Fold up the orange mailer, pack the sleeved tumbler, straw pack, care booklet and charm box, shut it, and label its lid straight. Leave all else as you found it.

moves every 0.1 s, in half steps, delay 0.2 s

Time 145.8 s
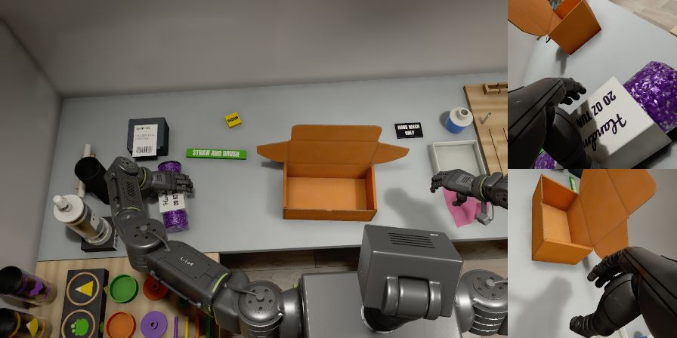C565 R608779360500600500426500568048t512509605i518570606m503570605r489571602l477572592e670722287 L417815380501600500402501482081t513524595i518397596m504397597r490396594l476401577e424741319

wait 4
L500496498
hold
hold
hold
Lt500498502i500502502m500503502r500504502l500503503
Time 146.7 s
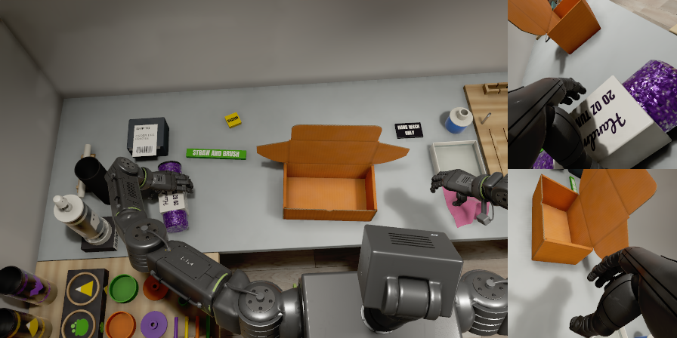C565 R608779360500600500426500568048t512509605i518570606m503570605r489571602l477572592e670722287 L417815380500600500402500482081t513524595i518397596m504397597r490396594l476401577e424741319

Lt500495503i500505503m500505503r500506504l500505504
Li500505504m500505504l500505504
Lt500497502i500506503m500504503r500505503l500505504
Li500505503m500505503r500505503l500505504
Lt500498501i500506503m500505503r500505503
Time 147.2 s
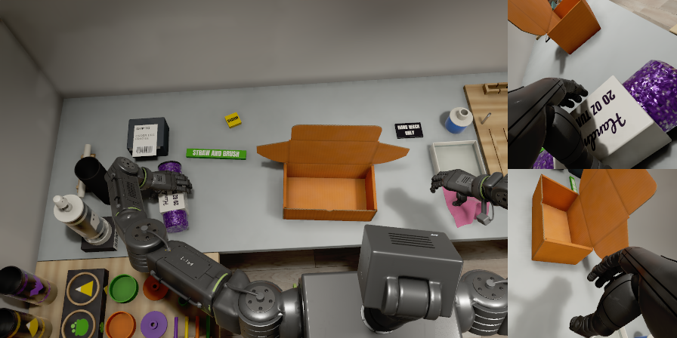C565 R608779360500600500426500568048t512509605i518570606m503570605r489571602l477572592e670722287 L417815380500600500402500482081t513520598i518402599m504402600r490402598l476406581e424741319

Lt500497501m500505503r500505503l500505504
Lt500497502i500504503m500505503r500505502l500505503
Lt500496502i500503502m500505502r500505501
Lt500496502i500504502m500506501r500505500l500504502
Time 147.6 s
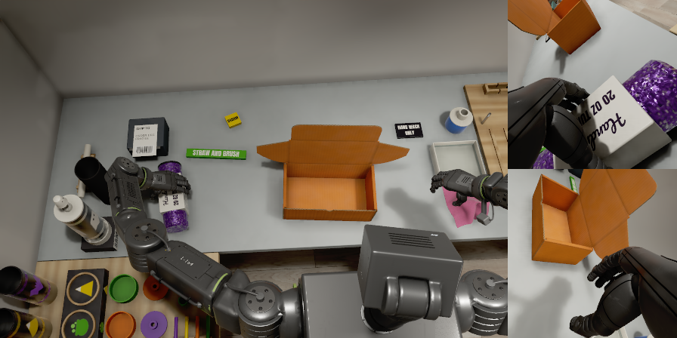C565 R608779360500600500426500568048t512509605i518570606m503570605r489571602l477572592e670722287 L417815380500600500402500482081t513517600i518408602m504407604r490408601l476413586e424741319

Lt500495503i500505502m500505500r500506500l500505502
Lt500496502i500501500m500505500r500506500l500502501
Lt500495502i500499500m500505500r500506500l500499500
Lt500499500m500505500r500506500
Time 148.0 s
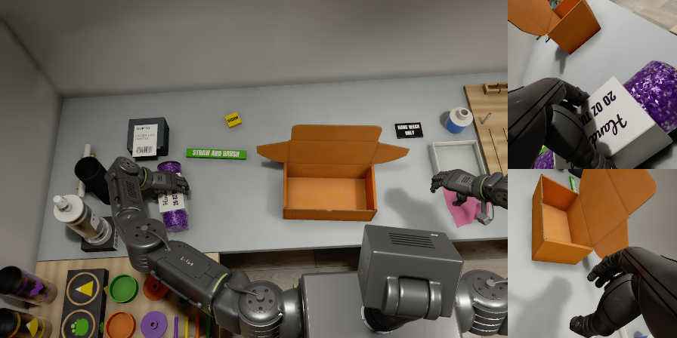C565 R608779360500600500426500568048t512509605i518570606m503570605r489571602l477572592e670722287 L417815380500600500402500482081t513512603i518412605m504414605r490415602l477420590e424741319

Lm500505500r500506500
Lm500505500r500501500
Lm500505500l500499499
Lt500491502i500501500m499500500
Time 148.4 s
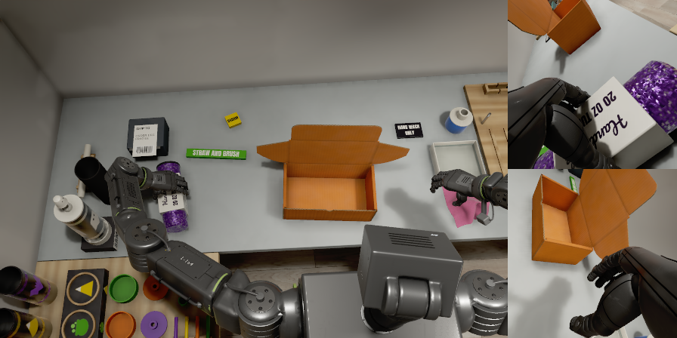C565 R608779360500600500426500568048t512509605i518570606m503570605r489571602l477572592e670722287 L417815380500600500402500482081t513511603i518411604m504420605r490421602l477418589e424741319

Lt500482504i500505502m500501500l500498499
Lt500476503i500509502m500504500r500501501l500496498
Lt500478502i500509502m500508499r500503501l500494497
Li499509502m500512499r500506501
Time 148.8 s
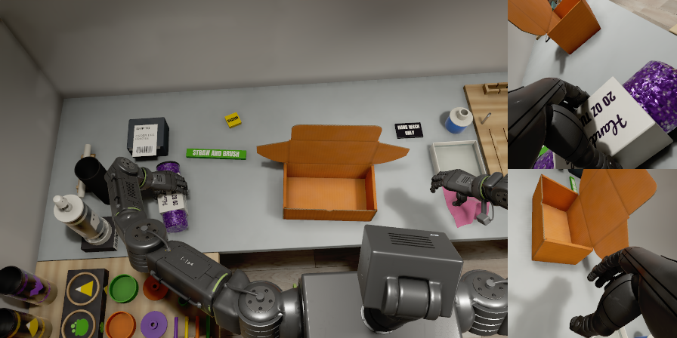C565 R608779360500600500426500568048t512509605i518570606m503570605r489571602l477572592e670722287 L417815380500600500402500482076t513505605i518413605m503419605r490419602l477416588e424741319

hold
Li500507502l500501500
Lt499482501m501511500
hold
Li500508502l500498499
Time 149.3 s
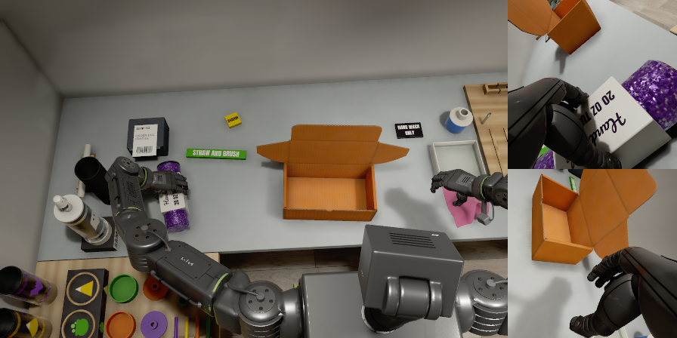C565 R608779360500600500426500568048t512509605i518570606m503570605r489571602l477572592e670722287 L417815380500600500402500482072t513502605i517415605m503420605r489420602l477412586e424741319

L500494498
L502468498
L502436498
L502406498
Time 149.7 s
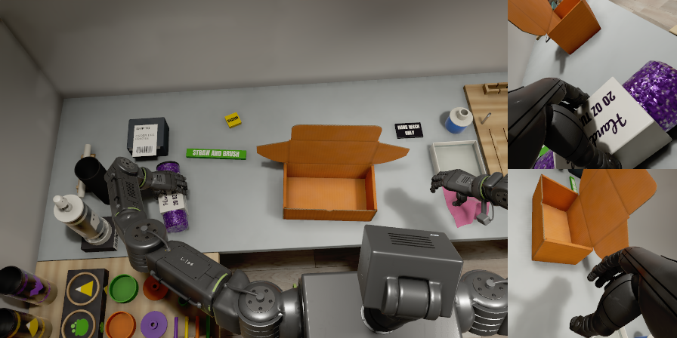C565 R608779360500600500426500568048t512509605i518570606m503570605r489571602l477572592e670722287 L417815380501600500402501482073t513503605i518415606m503421605r489421602l477411585e424741319

L505394495500498500500e471446465
L523410487500484500500e464444447
L545432479500468500500e459454422
L565452471500456500500t498481501e459462405
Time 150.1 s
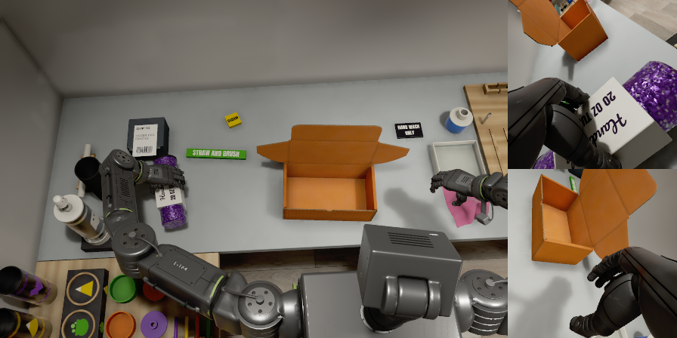C565 R608779360500600500426500568048t512509605i518570606m503570605r489571602l477572592e670722287 L417802380500600500402500482073t513503605i518415606m503421606r489421602l477411585e420735315

L577460467500450498500
L581462466500448498500
L583464467500446498500
L583464467500446498500
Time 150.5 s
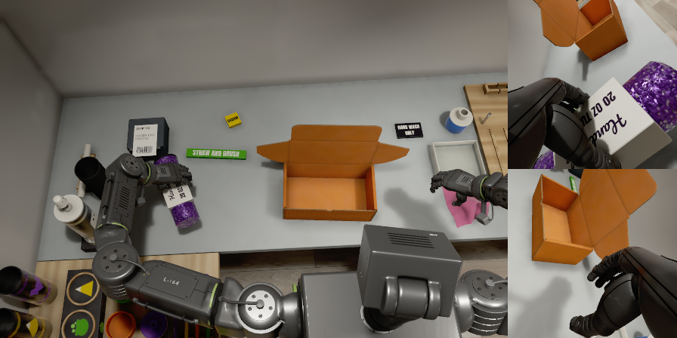C565 R608779360500600500426500568048t512509605i518570606m503570605r489571602l477572592e670722287 L426795376499600500408499461073t513503605i518416606m503421606r489421602l477411585e414729302

L582464469502446498500
L582462469502446498500
L584462469502446498500
L590464470500448498500
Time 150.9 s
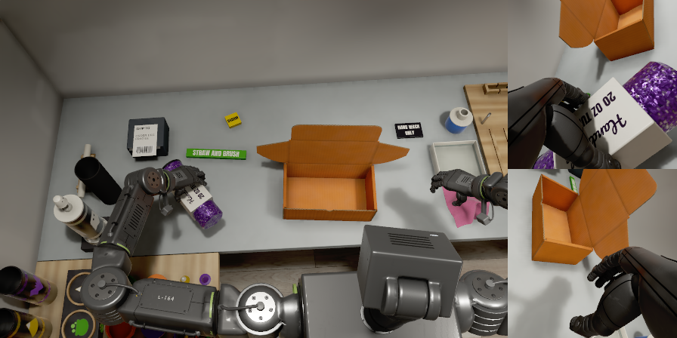C565 R608779360500600500426500568048t512509605i518570606m503570605r489571602l477572592e670722287 L438790372499600500423499436073t513503605i518416606m503421606r489421602l477411585e412726289

L600466474500448498500
L616470482500448498500
L631474489500450498500
L643480500503458497500
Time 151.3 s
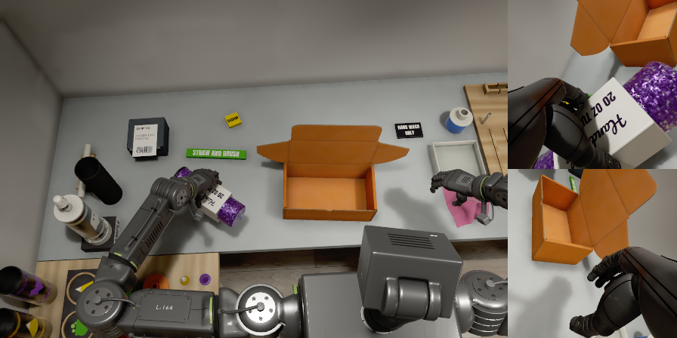C565 R608779360500600500426500568048t512509605i518570606m503570605r489571602l477572592e670722287 L452785368499600499444499417073t513503605i518416606m503421606r489421602l477411585e411725282

L649488509503466497500
L652494516503472497500e535510641
L653498520502474498500e550510658
L655500521502476498500
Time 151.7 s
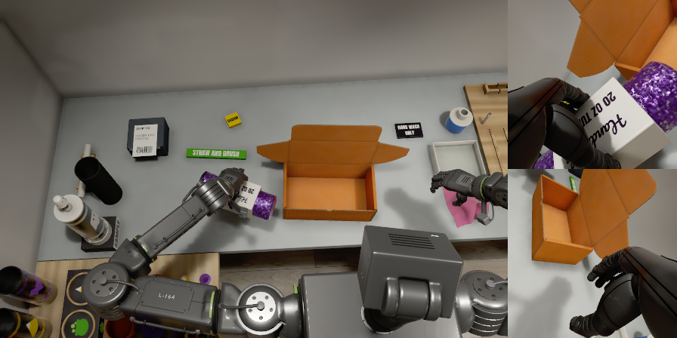C565 R608779360500600500426500568048t512509605i518570606m503570605r489571602l477572592e670722287 L474783368499600499463499407073t512503605i518416606m503421606r489421602l477411585e412726292

L655500521502476498500
L655500521502478498500e605518661
L655500521500478498500e628498658
L653500520500478498500e644476647
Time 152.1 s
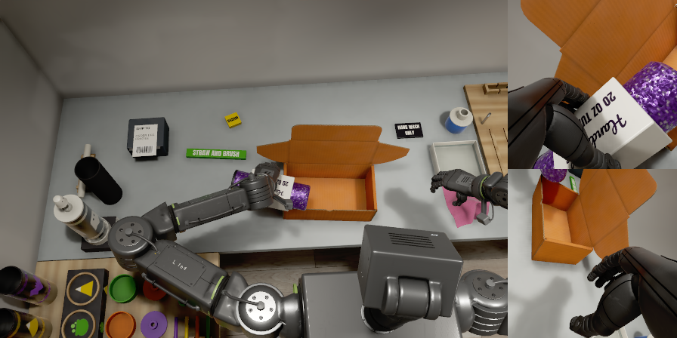C565 R608779360500600500426500568048t512509605i518570606m503570605r489571602l477572592e670722287 L497783372500600500475500403073t512503605i518416606m503421606r489421602l477411585e420728317

L654500518500478498500e661450637
L654500518502478500500e677436618
L645500519502480500500e680428594
L606498512502484500500e635444559
